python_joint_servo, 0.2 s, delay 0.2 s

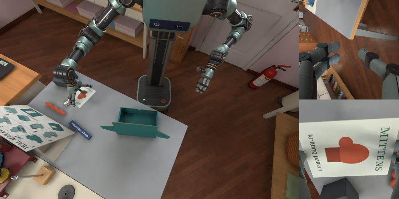R joints 14 46 83 45 -99 24, 464 -521 103, 0 -1 -100, 87 -50 0, 126, tips 0 -81 142, 12 79 144, -12 79 144. L joints -41 55 140 18 -34 41, 395 239 167, 72 -34 -60, -64 0 -77, 30, tips 0 24 146, 12 -23 147, -12 -23 147. Torso joints 771. Base. Camera 858 -109 914, -44 4 -90, -5 100 7
right.servo_j([0.239, 0.807, 1.443, 0.784, -1.719, 0.425])
right.gripper.move(0.126)
right.move_thumb(0.000, -0.081, 0.142)
right.move_index(0.012, 0.079, 0.144)
right.move_middle(-0.012, 0.079, 0.144)
left.servo_j([-0.722, 0.963, 2.438, 0.320, -0.585, 0.716])
left.gripper.move(0.030)
left.move_thumb(0.000, 0.024, 0.146)
left.move_index(0.012, -0.023, 0.147)
left.move_middle(-0.012, -0.023, 0.147)
torso.move(0.771)
base.move(0.000, 0.000, 0.000)

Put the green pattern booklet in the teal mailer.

right.servo_j([0.256, 0.837, 1.473, 0.819, -1.763, 0.446])
right.move_thumb(0.000, -0.069, 0.147)
right.move_index(0.012, 0.070, 0.147)
right.move_middle(-0.012, 0.069, 0.148)
left.servo_j([-0.723, 0.965, 2.438, 0.319, -0.584, 0.718])
